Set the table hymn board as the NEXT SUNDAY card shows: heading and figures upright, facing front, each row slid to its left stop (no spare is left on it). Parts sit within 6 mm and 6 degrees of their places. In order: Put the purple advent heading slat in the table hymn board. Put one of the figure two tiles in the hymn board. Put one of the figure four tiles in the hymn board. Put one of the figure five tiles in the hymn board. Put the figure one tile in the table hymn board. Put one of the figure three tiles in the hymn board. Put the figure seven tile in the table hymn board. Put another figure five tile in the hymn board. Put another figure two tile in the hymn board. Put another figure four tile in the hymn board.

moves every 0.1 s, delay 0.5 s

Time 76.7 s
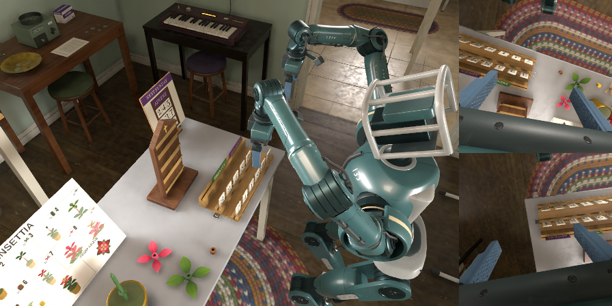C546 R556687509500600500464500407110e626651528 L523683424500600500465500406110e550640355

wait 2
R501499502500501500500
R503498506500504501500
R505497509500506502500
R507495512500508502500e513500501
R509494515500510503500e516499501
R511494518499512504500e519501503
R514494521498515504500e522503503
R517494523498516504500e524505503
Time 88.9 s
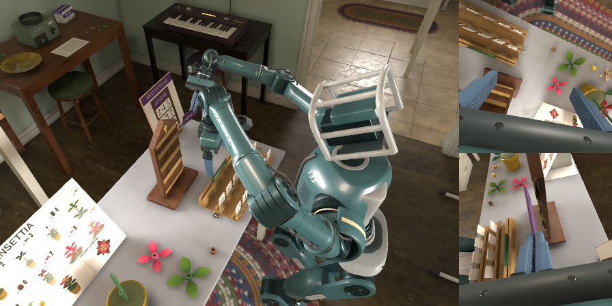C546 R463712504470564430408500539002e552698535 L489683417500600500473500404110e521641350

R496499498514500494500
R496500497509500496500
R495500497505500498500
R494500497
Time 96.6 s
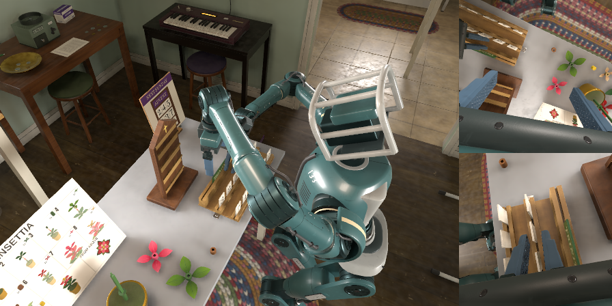C546 R501754460475582448410500543020e566707544 L489683417500600500473500404110e521641350

R500499500 L500501500500500500460
R500493501499500501500 L500506497500498497460
R501485501497500502500 L500513494499495494460
R502478503496500502500 L500520490498493491460e491504495
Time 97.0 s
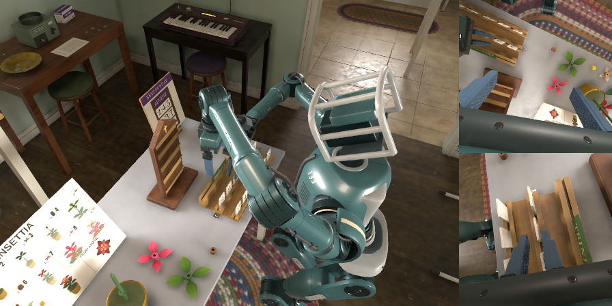C546 R502757459476582449410500543020e566707543 L489683417500600500473500404110e521642350

R504473507495500502500 L500525488498491489460e490506493
R506473511494500503500 L500528487498489488460
R508474514494500503500 L500529486497489487462
R510475517494500503500 L499528486497490487500
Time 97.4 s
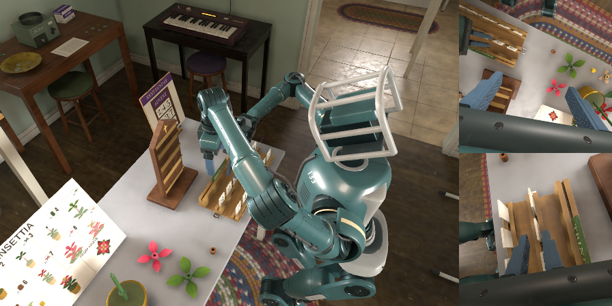C546 R502754459474581447410500543020e567707544 L489686416504600499476500403087e520643349

R511476519494500503500 L500528487498490487500e488514493
R512477521494500503500 L500528487498489487500e489513493
R513477522494500503500 L500527487497489487500e486519490
R514478522494499503500 L499527487497489487500e483525488
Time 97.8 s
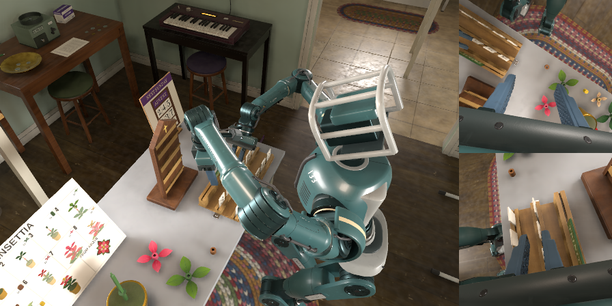C546 R504742464471575440410500544020e576704547 L490698410522597498492500400051e514647346

R513479522494499503500 L499528487498490487500e485525488
R512479521494500503500 L500527487498490488500e487527487
R512479520494500502500 L500525488498490489500e488526488
R509482515496500502500 L499520491498492491500
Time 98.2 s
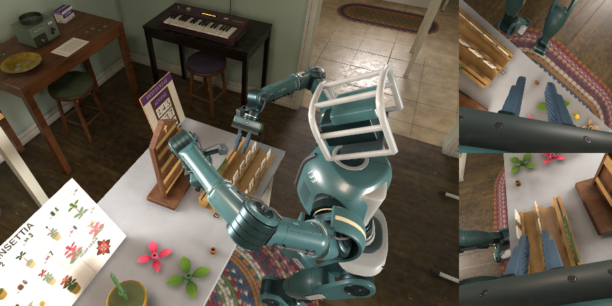C546 R510732473467568434410500544020e591703550 L490710404542591500508496400031e509655342

R505487509497500502500 L499514494499495493500
R503494505 L500507497499497497500
hold
L500500500500500500500
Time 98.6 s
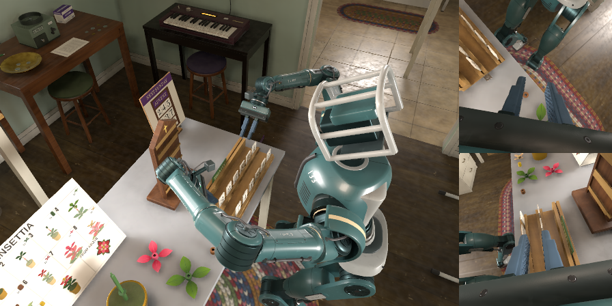C546 R515722483465560428410500544020e604703550 L490722399558581505522490403031e502666337

hold
hold
hold
B499499500
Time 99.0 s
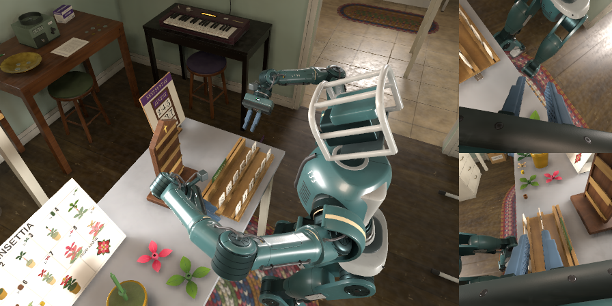C546 R517719485464557426410500544020e607702550 L490726397563578507527487405031e501669336

B499498499
B500495498
B500493497
B500490497
B499488496
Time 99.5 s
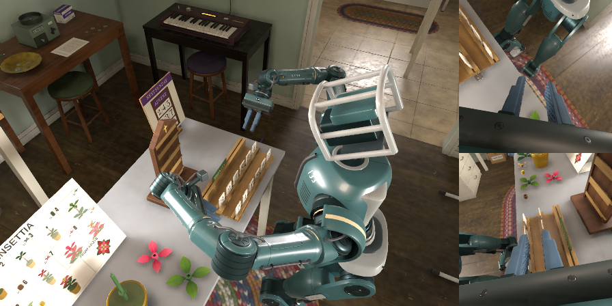C546 R517719485464557426410500544020e607702550 L490726397563578507527487404031e501669336

R500500500 B499485495
B499483494
B499481493
B499479493
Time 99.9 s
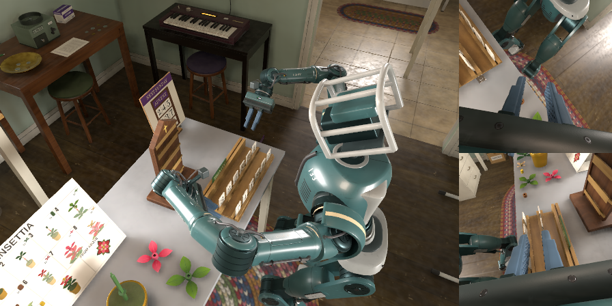C546 R519719489463557427410500544020e609702553 L490726401563578506526487404031e502669339

B499477492
B499475491
B498473490
B498471490
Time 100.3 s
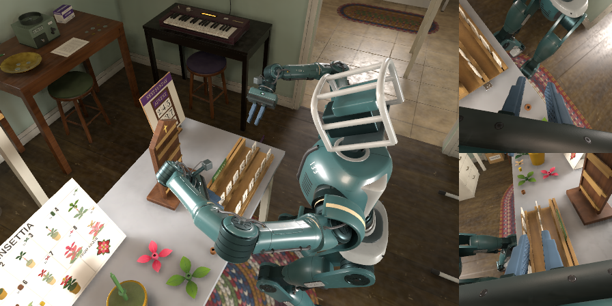C546 R522719497462557427411500546020e614702559 L493726410563578505524487404031e503669348

B498470489
B498468489
B498467488
B498465488
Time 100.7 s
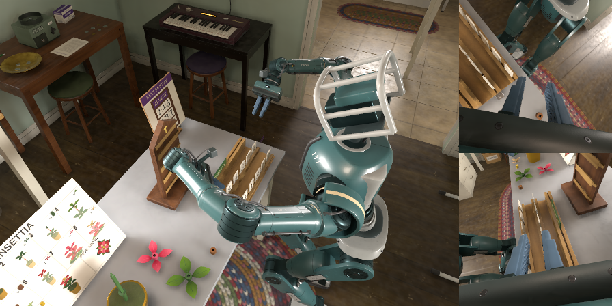C546 R528719509460557428412500548020e622702569 L496726423563578503521487403031e505669361

B498465488
B498463487
B498462486
B498462487
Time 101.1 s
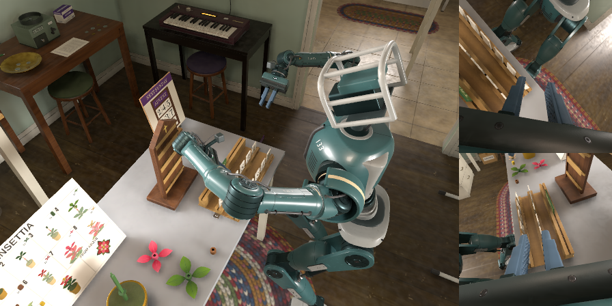C546 R536719523458557430414500551020e629702578 L501726437563578502518487403031e507669373

B497462487
B497461486
B498461486
B498461486
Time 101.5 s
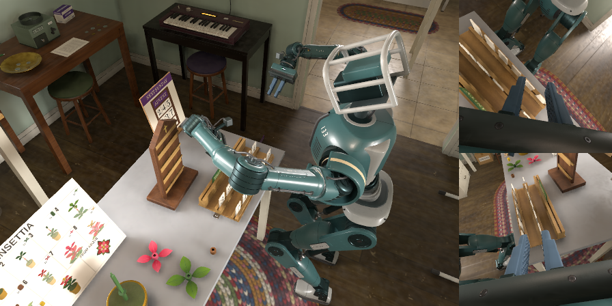C546 R547719542455557432416500555020e644702595 L508726459563578499514487402031e512669396

B498461486
B497461486
B497462487
B498462487
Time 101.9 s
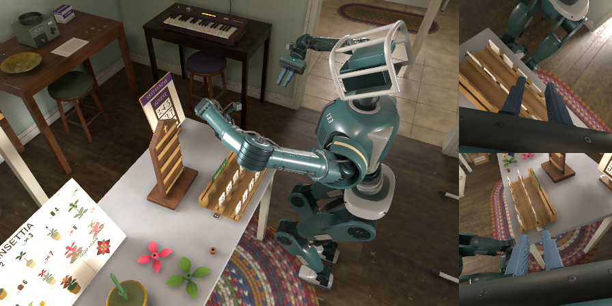C546 R557719558452557433418500558020e655702605 L515726476563578496510487401031e516669411

B498463487
B498464487
B498465487
B498466488
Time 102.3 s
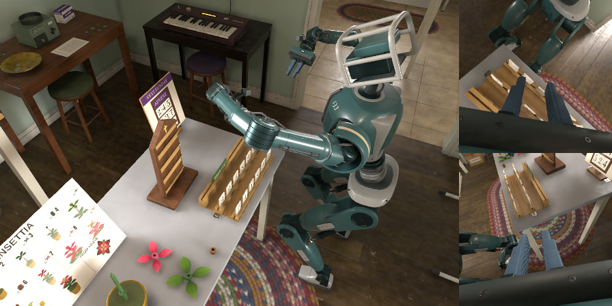C546 R569719576450557435421500561020e669702619 L524726496563578494506487401031e522669431

B498467489
B498469489
B498471489
B498472490
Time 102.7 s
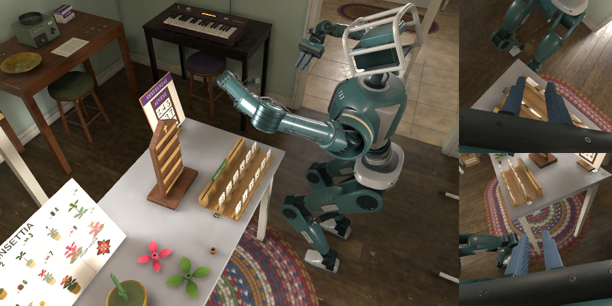C546 R581719592447557438424500565020e683702631 L533726514562578491502487401031e528669449

B499474491
B499476492
B499478492
B499479493
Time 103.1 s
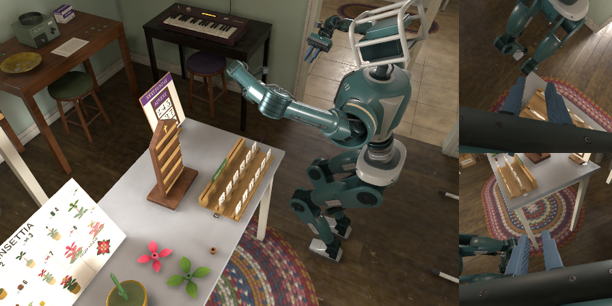C546 R594719608445557440426500568020e699702644 L543726531562578489498487401031e536669469

B499482494
B499485495
B499487495
B499489496
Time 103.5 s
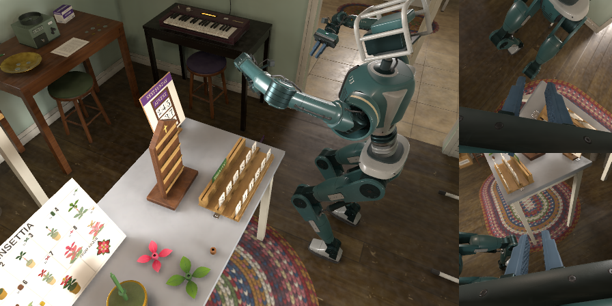C546 R603719618443557441428500569020e708702652 L550726543562578487496487401031e542669481

B500491497
B500494498
B500496499
B500498499
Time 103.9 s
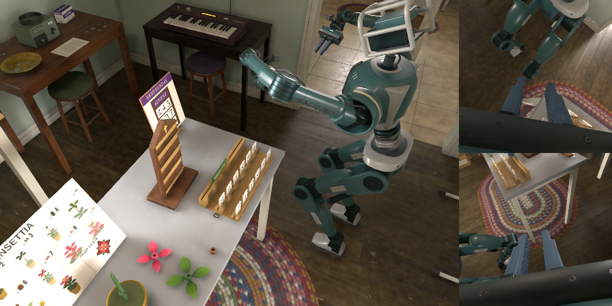C546 R609719624442557442429500571020e715702656 L554726550562578486494487401031e545669488

B504499495
B510499487
B517497478
B523495470
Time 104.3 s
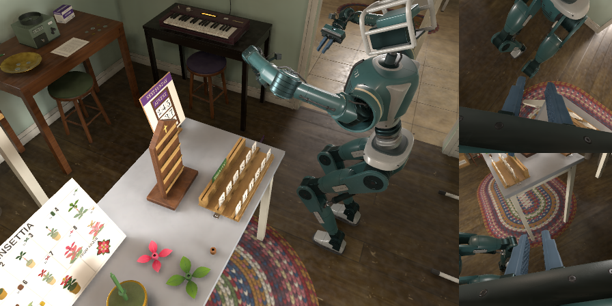C546 R611719627442557443430500571020e718702658 L556726553561578485493487401031e547669491

B529494463
B535493455
B540492448
B545490442
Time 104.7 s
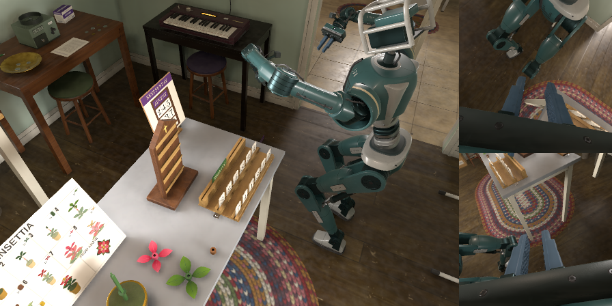C546 R612719630440557444432500573020e719702659 L555726558561578484491487401031e545669495

B550488437
B553488432
B556487428
B558486424
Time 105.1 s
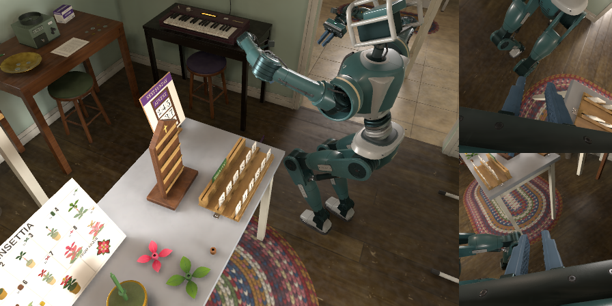C546 R615719649433557454443500582020e726702661 L548726586558578475476487404031e528669526

B560485421
B561485420
B562485420
B561485421
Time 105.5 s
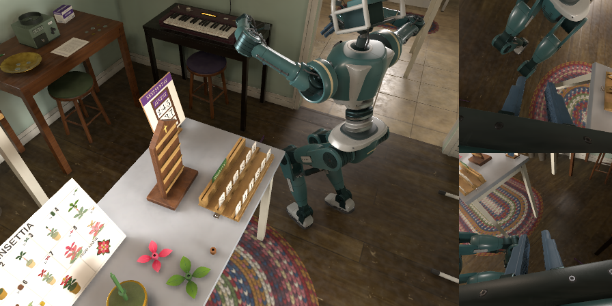C546 R625719674424557469461500592020e735702664 L546726626552578464457487411031e515669573

B561485421
B559486423
B557487426
B554487430
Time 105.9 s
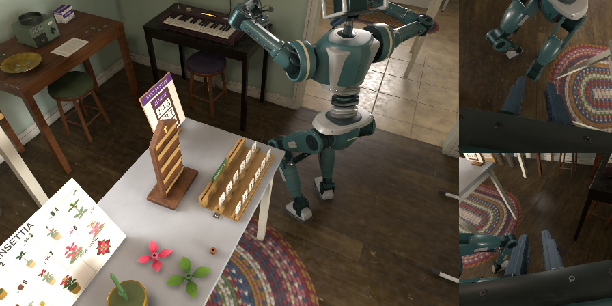C546 R643719701419557488485500599020e748702663 L555726674541577452436487424031e511669630

B550488435
B547490439
B542491446
B537492452
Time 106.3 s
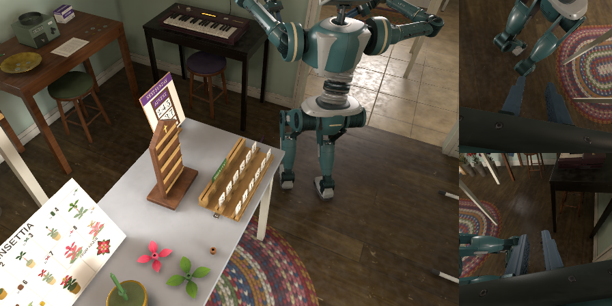C546 R667719722419557508509500600020e759702660 L575726717528577443420487442031e521669684

B532494459
B526495467
B519496475
B512498484
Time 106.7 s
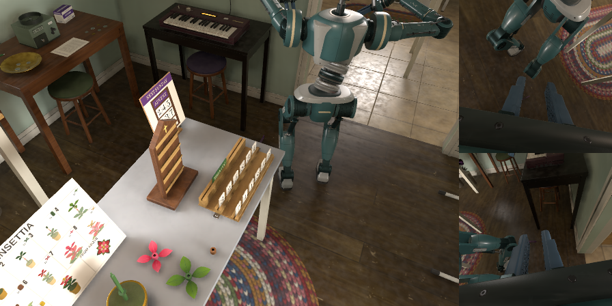C546 R686719733421557521526500597020e766702657 L594726743518577439411487456031e534669716

B506499492
hold
hold
hold
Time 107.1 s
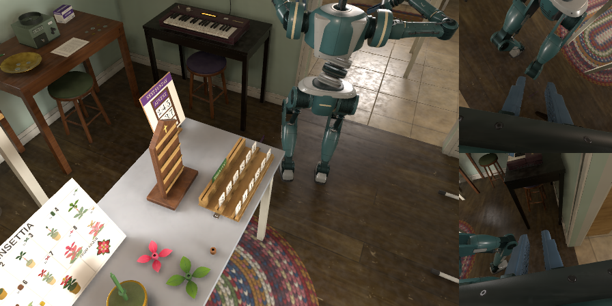C546 R702719739424557531538500593020e772702653 L612726761511577438406487468031e551669745

hold
hold
hold
L500502501
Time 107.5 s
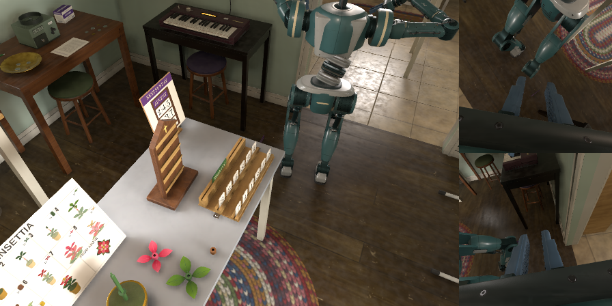C546 R703719739425557532539500592020e772702652 L614726762510578438406487469031e553669748

L501506502500499501500
L502511502501497503500e500507504
L502515503501496504500e499511505
L502518505501496504500e500513506
L502522506501495504500e501515507
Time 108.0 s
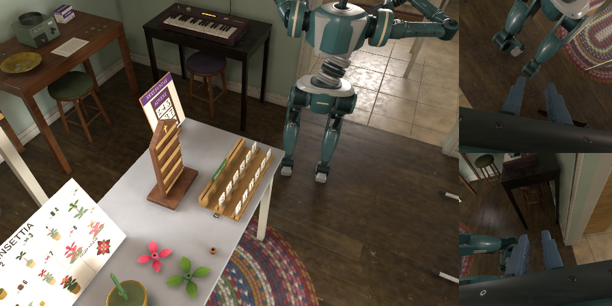C546 R703719739425557532539500592020e772702652 L614726762510578438406487469031e553669748

L503525506501494505500e500518507
L503529505502493506500e500521508
L504533506502491506500e500523508
L504536506502490506500e500527508
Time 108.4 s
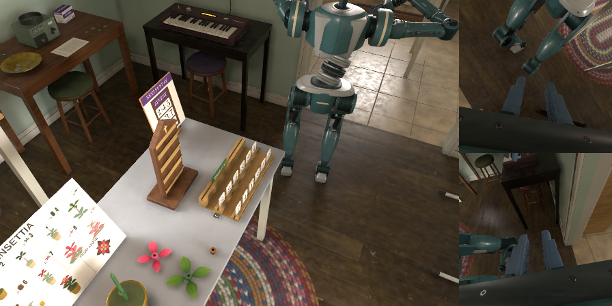C546 R703719739425557532539500592020e772702652 L615733764509579439408483464031e553674750

L504539506503489507500e498529506
L504542505503488507500e498531505
L504544504503487506500e498533504
L504547504503486506500e497535502
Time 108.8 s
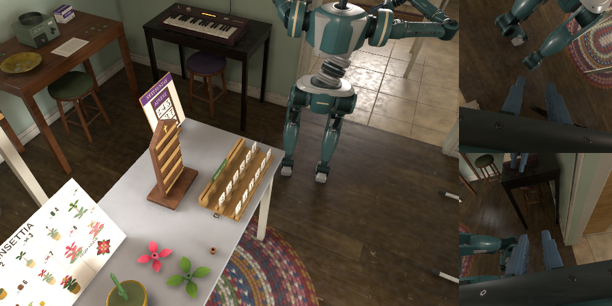C546 R703719739425557532539500592020e772702653 L616745766509581442415476454031e554683754

L503548503503484507500e497536499
L502550501503483507500e496538497
L501551500503482507500e495539494
L499551499504481507500e494538491
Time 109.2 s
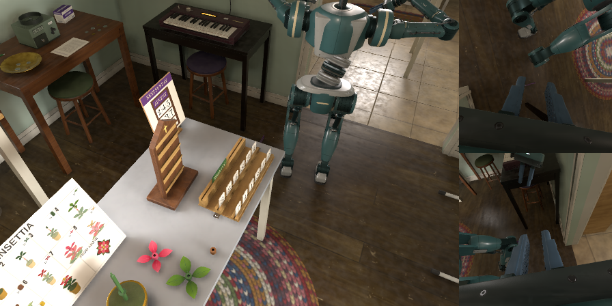C546 R703719739425557532539500592020e772702652 L618764768511584447427470438031e553697756

L497553497504480506500e492538488
L495553495503479506500e491537485
L493552493503478507500e492538482
L490551492503478507500e491536479
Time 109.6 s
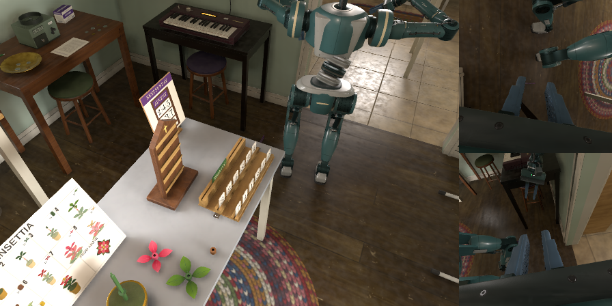C546 R703719739425557532539500592020e772702653 L620786769515587454449466421031e552714755

L487550490503478507500e490534477
L484548488503478507500e489531475
L481547485503477507500e489529472
L479545484503478507500e489526471
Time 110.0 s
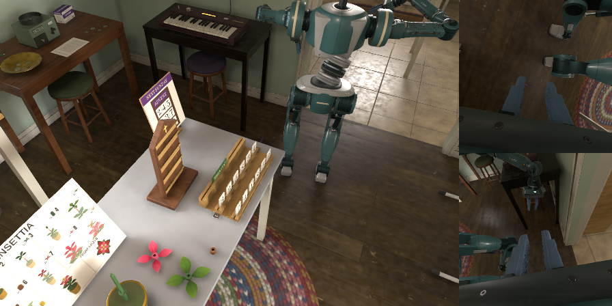C546 R703719739425557532539500592020e772702652 L618809767519591463480467408031e549731749

L476543482503478507500e489523470
L474540481503479507500e488520469
L472537480503480507500e488517469
L470534478503481507500e489514469
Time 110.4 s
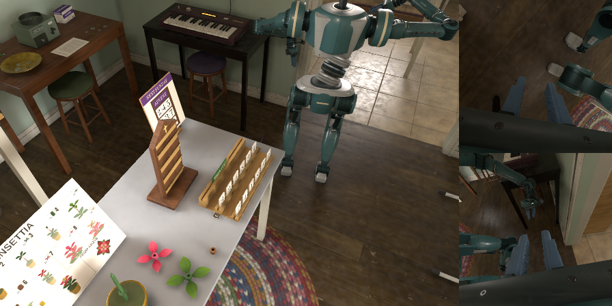C546 R703719739425557532539500592020e772702652 L611830762521594473516470406031e545745738

L469530478503482507500e489511470
L468527477503484506500e489509471
L469524477503485506500e490506472
L469521478503486506500e491504474
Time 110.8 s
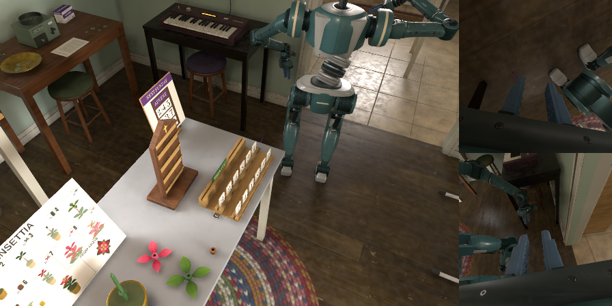C546 R703719739425557532539500592020e772703652 L600848754518597483549477416031e540754724

L470518478503488506500e492503475
L473514479503489505500e492501478
L475512480502490505500e493500480
L477510482502492505500e494500482
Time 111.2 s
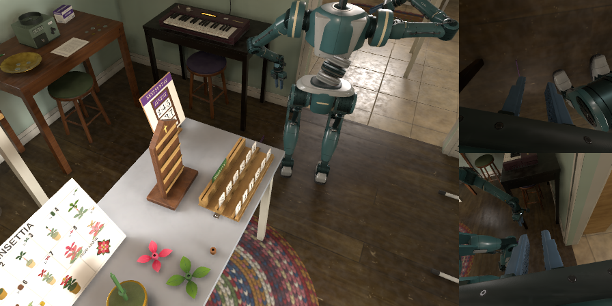C546 R703719739425557532539500592020e772703653 L588859745513599490568484429031e536758714

L479508484502493504500e495499484
L482506486502495503500e495498487
L485505489501496502500e496499490
L489503492501496502500
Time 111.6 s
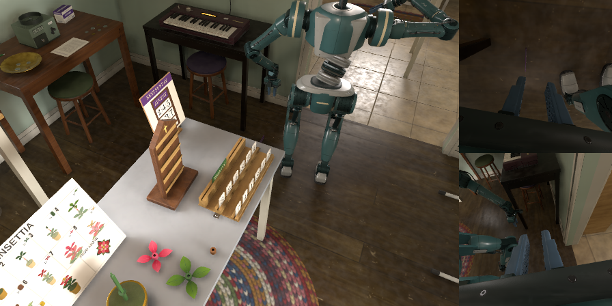C546 R703719739425557532539500592020e772702653 L575867736507600496582492443031e532759703

L492502493
L496501496500499501500
hold
hold
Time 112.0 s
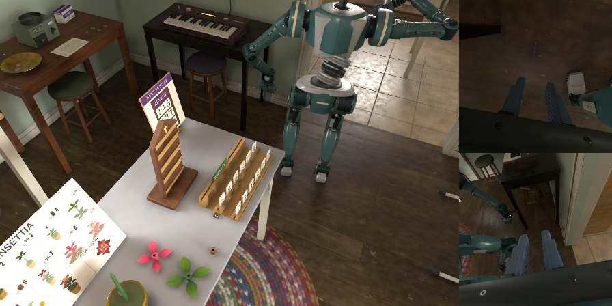C546 R703719739425557532539500592020e772702652 L566870729502600499587498452031e530759695

hold
R500502500 L500502501
R500506500e500506500 L500506500e500506499
R500511500e500511500 L500511500e499511499
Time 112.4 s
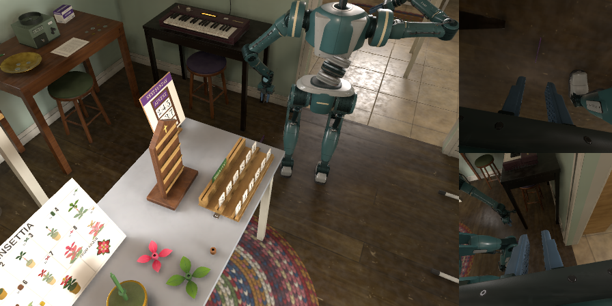C546 R703719739425557532539500592020e772702653 L564871727500600500589500454031e529758694

R500514500e500515500 L500514500e499515499
R500517500e500518500 L500517500e499517500
R500522500e500521500 L500522499e501521500
R500525500e500522499 L500525501e503523500
R500524500e500521499 L500525501e503523500
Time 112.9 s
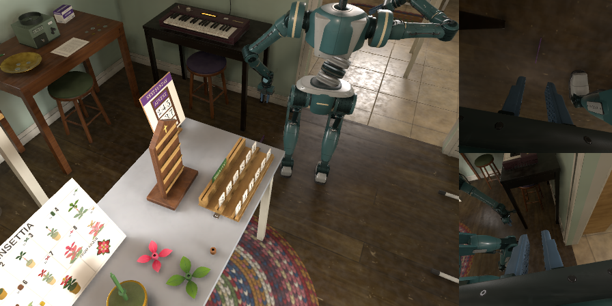C546 R703722739425557532539500592020e772705652 L564874727500600500589500454031e529761694

R500523500e500521499 L500523500e501522500
R500521500e500521500 L500520499e499520500
R500520500e500520500 L500519500e499520500
R500520500e500521500 L500521500e500520499
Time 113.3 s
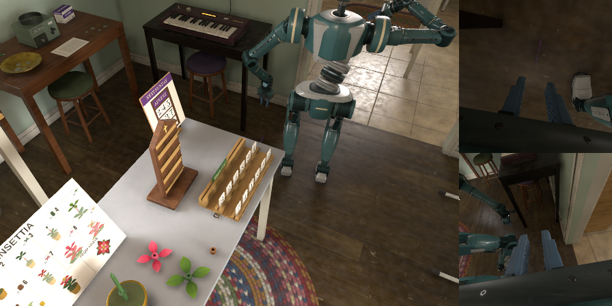C546 R703731739425557532539500592020e772714652 L564883727500600500589500454031e530770694

R500520500e500521500 L500521500e501521500
R500520500e500520500 L500520500e500519500
R500518500e500519500 L500518500e499518500
R500520500e500519500 L500520500e500519500
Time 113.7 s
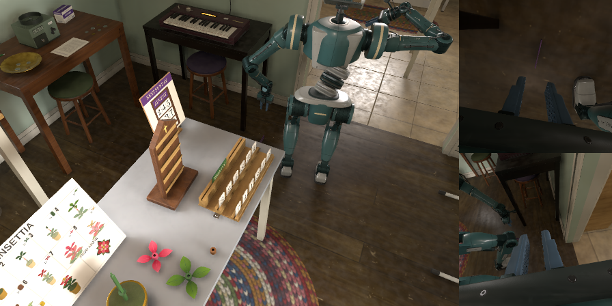C546 R703741739425557532539500592020e772723652 L564893727500600500589500454031e530780694

R500520500e500519500 L500520500e500520500
R500519500e500520500 L500519500e499519499
R500520500e500520500 L500520500e499519499
R500521500e500521500 L500520500e499520500
